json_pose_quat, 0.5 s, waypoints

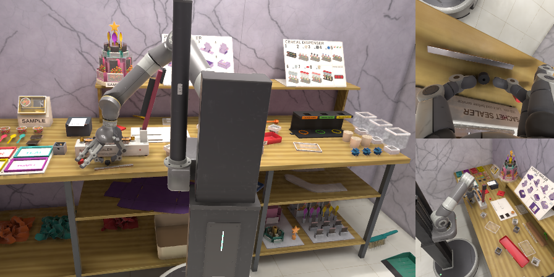R 339 481 20, -6 11 -99, -49 87 12, 32, tips 0 -29 158, 30 115 165, 0 26 160, -30 121 161. Base. Camera -1008 149 739, 91 -8 -40, -6 -100 7
{"arm": {"position": [0.339, 0.481, 0.020], "rotation": [0.016, 0.253, -0.966, -0.059], "gripper": 0.032, "thumb": [0.000, -0.029, 0.158], "index": [0.030, 0.115, 0.165], "middle": [0.000, 0.026, 0.160], "ring": [-0.030, 0.121, 0.161]}, "base": [0.000, 0.000, 0.000]}

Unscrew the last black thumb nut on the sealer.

{"arm": {"position": [0.339, 0.481, 0.059], "gripper": 0.031, "thumb": [0.000, -0.028, 0.158], "index": [0.030, 0.122, 0.160], "ring": [-0.030, 0.125, 0.156]}}
